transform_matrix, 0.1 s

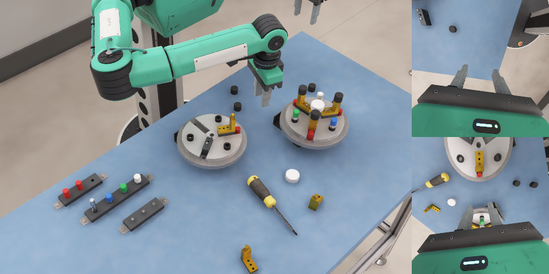R 564 -130 196, 0 0 -100, -94 35 0, 34. L 395 239 197, 0 0 -100, -100 0 0, 56. Base. Camera 1193 -872 1116, -50 43 -75, 66 75 0
right matrix: -0.346 -0.938 -0.005 0.564 -0.938 0.346 0.001 -0.130 0.001 0.005 -1.000 0.196; gripper: 0.034
left matrix: 0.003 -1.000 0.002 0.395 -1.000 -0.003 0.000 0.239 0.000 -0.002 -1.000 0.197; gripper: 0.056
base: 0.000 0.000 0.000

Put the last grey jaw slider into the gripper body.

right matrix: -0.232 -0.973 0.001 0.591 -0.973 0.232 -0.001 -0.070 0.000 -0.001 -1.000 0.213; gripper: 0.042
left matrix: 0.003 -1.000 0.003 0.395 -1.000 -0.003 0.000 0.239 0.000 -0.003 -1.000 0.198
